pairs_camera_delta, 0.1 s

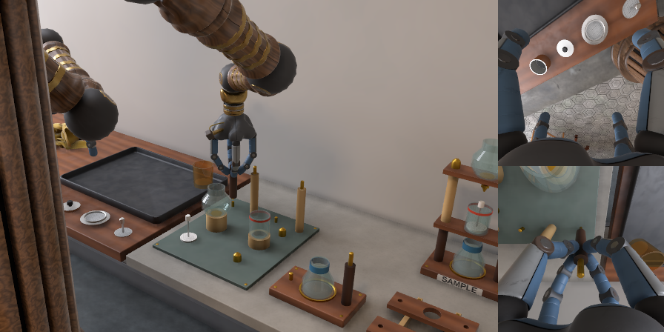R -47 10 1681, -2 91 41, -15 -41 90, 17, tips 0 -18 178, 18 0 178, 0 19 179, -20 0 179. L -533 -60 1571, -2 91 41, 94 16 -31, 195, tips 0 110 179, 110 0 179, 0 -110 179, -110 0 179. Base. Camera 1592, 2 -91 -41

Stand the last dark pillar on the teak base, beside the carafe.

R: position x=+6 y=-35 z=-29 rotation rx=-0.2 ry=-0.1 rz=+0.2 grip=-15 thumb thumb_x=+0 thumb_y=+21 thumb_z=-13 index index_x=-30 index_y=+0 index_z=-20 middle middle_x=-1 middle_y=-32 middle_z=-22 ring ring_x=+31 ring_y=+0 ring_z=-21 | L: position x=+0 y=+0 z=+0 rotation rx=+0.1 ry=+0.0 rz=+0.0 | base forward=+0 left=+0 turn_left=+0.0
